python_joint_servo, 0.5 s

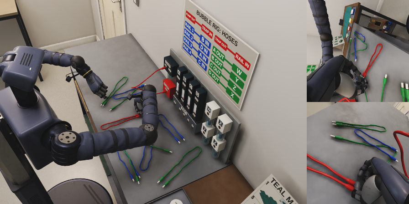R joints 74 20 -85 71 93 -66 -22, 558 -26 3, -22 -17 -96, 30 93 -23, 6, tips 17 32 105, 18 63 108, 6 44 75, -10 40 66, -21 39 60. L joints 69 64 -72 128 95 -47 -66, 437 112 135, 53 -22 -82, 38 93 0, 16, tips 15 -25 124, 15 -69 125, 6 -43 74, -10 -40 66, -21 -39 60. Torso joints 673. Base. Camera -78 -871 1157, 47 53 -71, 75 -66 0
right.servo_j([1.284, 0.357, -1.476, 1.243, 1.616, -1.144, -0.386])
right.gripper.move(0.006)
right.move_thumb(0.017, 0.032, 0.105)
right.move_index(0.018, 0.063, 0.108)
right.move_middle(0.006, 0.044, 0.075)
right.move_ring(-0.010, 0.040, 0.066)
right.move_little(-0.021, 0.039, 0.060)
left.servo_j([1.208, 1.110, -1.263, 2.235, 1.654, -0.816, -1.154])
left.gripper.move(0.016)
left.move_thumb(0.015, -0.025, 0.124)
left.move_index(0.015, -0.069, 0.125)
left.move_middle(0.006, -0.043, 0.074)
left.move_ring(-0.010, -0.040, 0.066)
left.move_little(-0.021, -0.039, 0.060)
torso.move(0.673)
base.move(0.000, 0.000, 0.000)

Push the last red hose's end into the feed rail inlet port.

right.servo_j([1.274, 0.367, -1.475, 1.247, 1.615, -1.140, -0.393])
right.gripper.move(0.008)
right.move_thumb(0.018, 0.029, 0.107)
left.servo_j([1.209, 1.108, -1.263, 2.232, 1.654, -0.817, -1.154])
left.gripper.move(0.017)
left.move_thumb(0.015, -0.024, 0.125)
left.move_middle(0.006, -0.044, 0.074)
left.move_little(-0.021, -0.039, 0.059)
